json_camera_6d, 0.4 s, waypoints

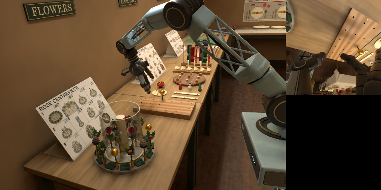R 30 -43 1298, 44 83 35, 6 -41 91, 45, tips 0 -35 176, 30 124 157, 0 33 178, -30 122 159. Camera 692, -7 -91 -41
{"arm": {"position": [0.030, -0.043, 1.298], "rotation": [-0.896, 0.379, 0.231, 0.060, -0.412, 0.909], "gripper": 0.045, "thumb": [0.000, -0.035, 0.176], "index": [0.030, 0.124, 0.157], "middle": [0.000, 0.033, 0.178], "ring": [-0.030, 0.122, 0.159]}}

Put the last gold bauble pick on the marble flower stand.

{"arm": {"position": [0.113, -0.052, 1.446], "rotation": [-0.827, 0.244, 0.507, 0.388, -0.404, 0.828], "gripper": 0.044, "thumb": [0.000, -0.035, 0.176], "index": [0.030, 0.124, 0.157], "middle": [0.000, 0.033, 0.178], "ring": [-0.030, 0.126, 0.156]}}
